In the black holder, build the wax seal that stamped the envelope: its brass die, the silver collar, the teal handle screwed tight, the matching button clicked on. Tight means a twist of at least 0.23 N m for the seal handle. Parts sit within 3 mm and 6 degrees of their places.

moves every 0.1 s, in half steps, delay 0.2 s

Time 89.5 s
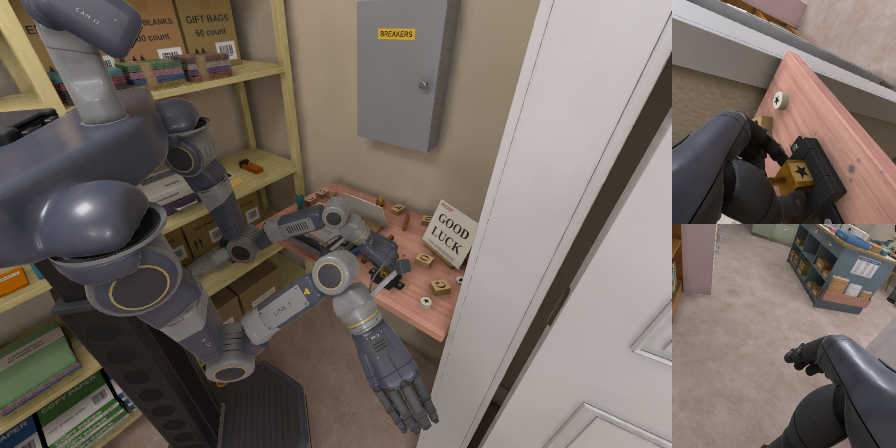C535 R525638320534594498533486407096t515488623i521606624m504606625r487607622l472604602e439644342 L528661415531590531427502569014t517474624i516433625m506455563r490457556l478458551e425644430

hold
L498500500t500486497i501515496
L498502500t500497499i500504499
Lt500501500i500499500
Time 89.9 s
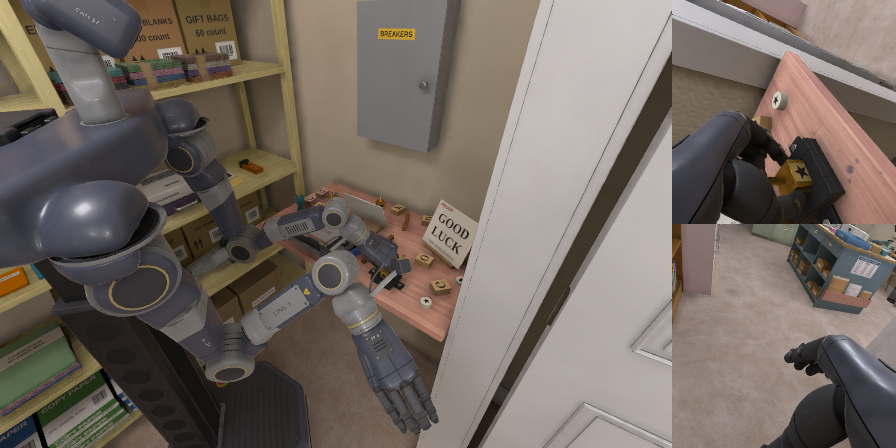C535 R525638320534594498533486407096t515488623i521606624m504606625r487607622l472604602e439645342 L528662415531590531427502569015t516474624i516433625m506455563r490457556l478458551e425644430

Lt501502500i501498500
Lt501503500i501497500
Lt500505500i500495500m500500501r500501501l500500501
Lt499504500m500501505r500502504l500501504
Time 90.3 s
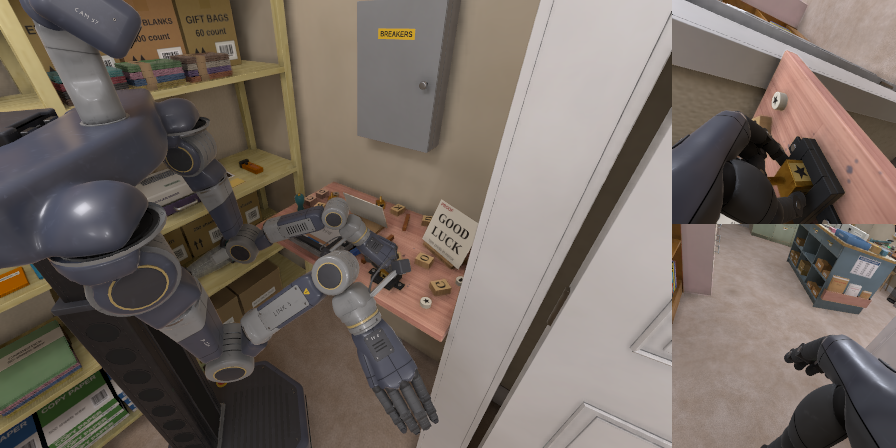C535 R525638320534594498533486407096t515488623i521606624m504606625r487607622l472604602e439644342 L528662415531590531427502568019t517477624i516430626m506455563r490457556l478458551e425644430

L498498500m500500506l500501503
L498484500t499503500i499497500m500500506r500501506l501502505
L498458500m500500506l501500503
L498430500r500500504l500499503
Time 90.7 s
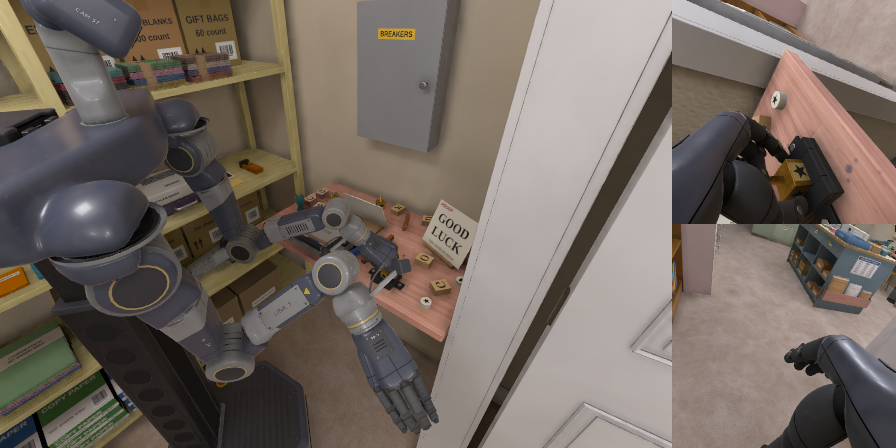C535 R525638320534594498533486407096t515488623i521606624m504606625r487607622l472604602e439645342 L528661415531590531427502569025t516481624i516426626m506456569r490459560l478460555e425644430

L498406500m500500503l500500502e547484488
L498394500r500500502
L498392500m500500501
L492406522500494500500r500501501l501500501
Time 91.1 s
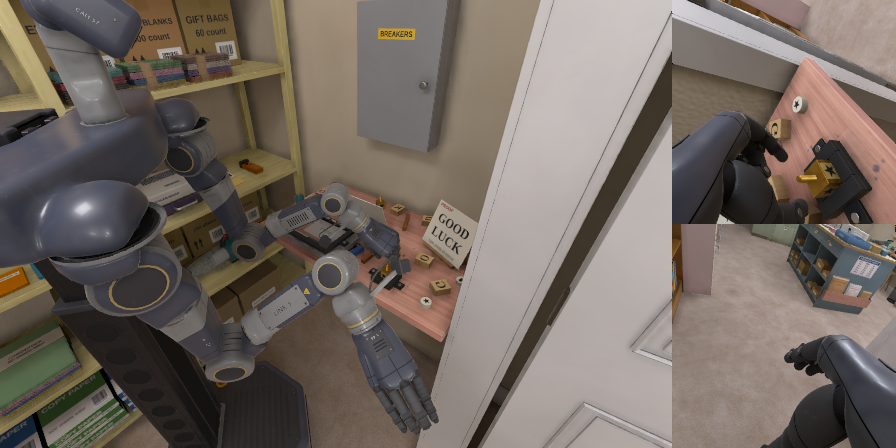C535 R525638320534594498533486407096t515488623i521606624m504606625r487607622l472604602e439644342 L528645416532590531427502569027t516482624i515424626m506456573r490459564l478460558e434641429

L483430555500488500500r500501501l501500501
L474460583498482502500
L469484598498478502500l500501501
L468496603498476500500
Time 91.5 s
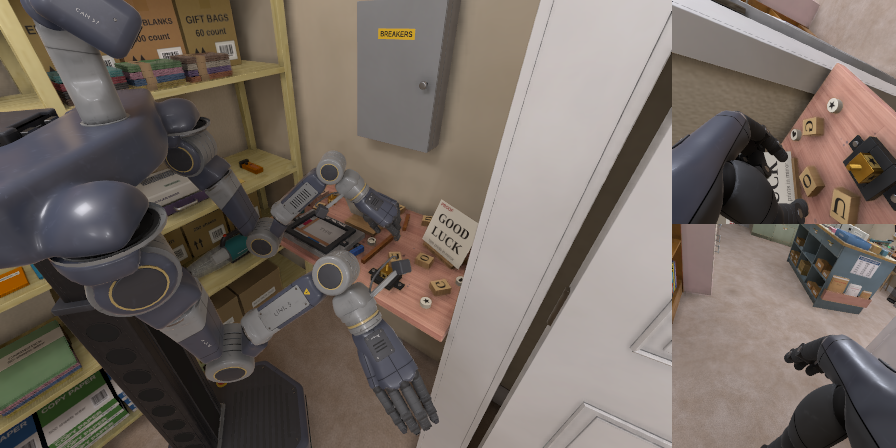C535 R525638320534594498533486407096t515488623i521606624m504606625r487607622l472604602e439645342 L526627423530590532423502564027t516483624i515424626m506456574r490460566l479460559e442637430

L468500603498476500500
L470498602498476502500
L468498603498474502500
L468498603498474500500
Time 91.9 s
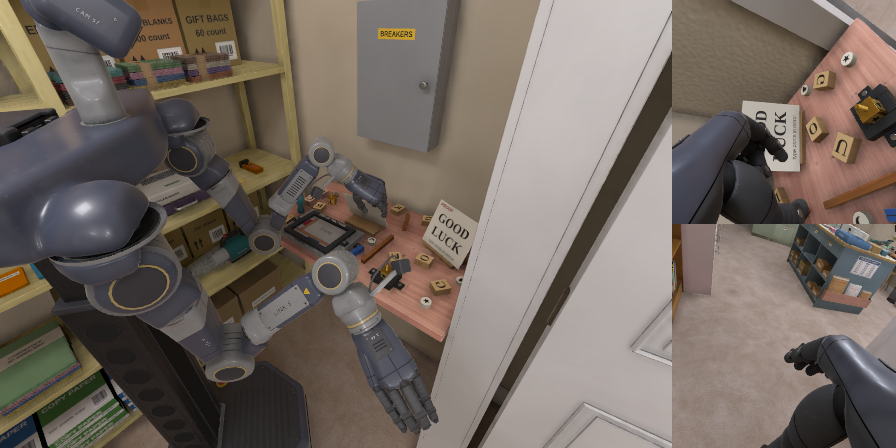C535 R525638320534594498533486407096t515488623i521606624m504606625r487607622l472604602e439645342 L519627449522591535412502547027t516483624i515424626m506456574r490460566l478461560e440639435

L468500601498476502500
L470500600498476502500
L470498602500476500500
L470498602500476500500
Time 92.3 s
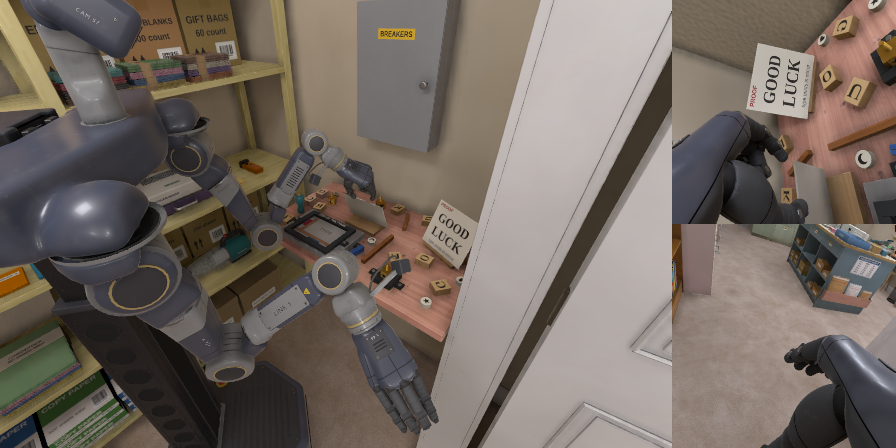C535 R525638320534594498533486407096t515488623i521606624m504606625r487607622l472604602e439644342 L512627471514592537405502530027t516483624i515424626m506456574r490460566l478461560e440638440

L468498603498476502500
L468498603498476502500e517486525
L470498602498476500500
L470498600500476500500
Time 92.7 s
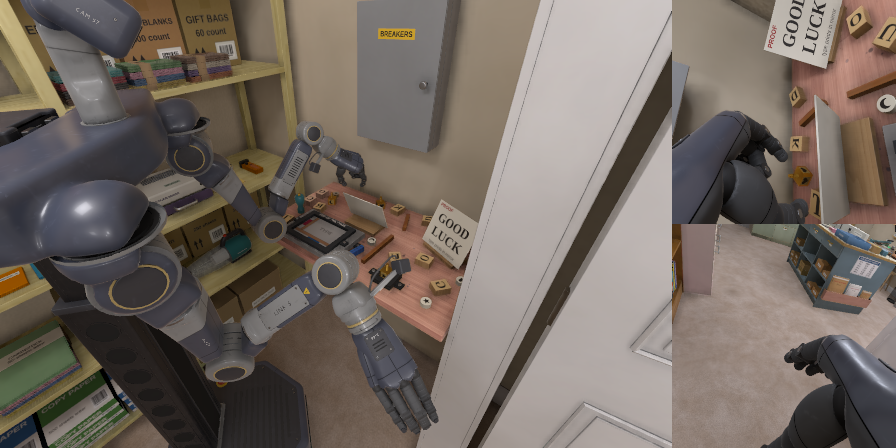C535 R525638320534594498533486407096t515488623i521606624m504606625r487607622l472604602e439644342 L506627491507592538401501514027t516483624i515424626m506456574r490460566l478461560e442636446

L468498601500476500500
L468498603498476500500
L468498603498476502500
L471508596500478502500
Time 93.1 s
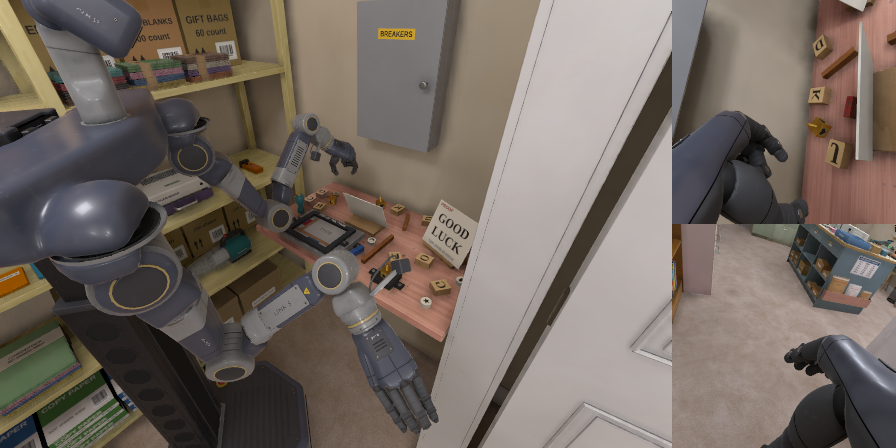C535 R525638321534594498533486407096t515488623i521606624m504606625r487607622l472604602e439645342 L498627517499593536400501494027t516483624i515424626m506456574r490460566l478461560e445632454

L475524585500480500500
L480548563500484500500
L488570533
L494584509
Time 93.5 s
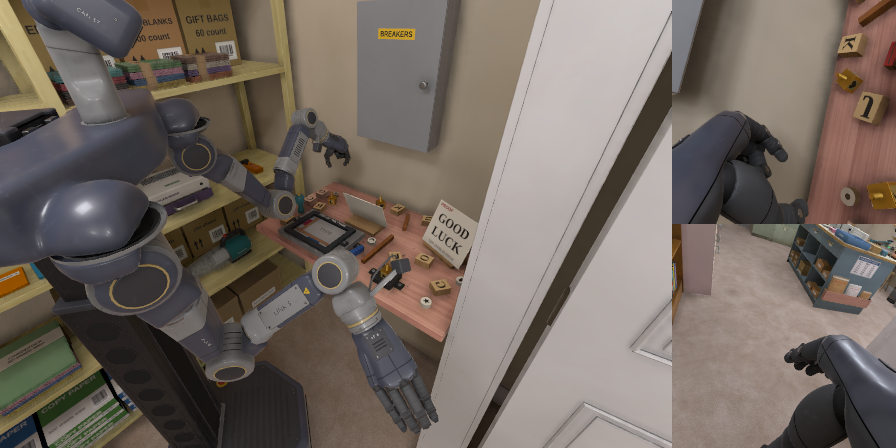C535 R525638321534594498533486407096t515488623i521606624m504606625r487607622l472604602e439645342 L493631534493594535402500480027t516483624i515424626m506456574r490460566l478461560e445629460

L498588500
L498582500
L498570500
L498546500
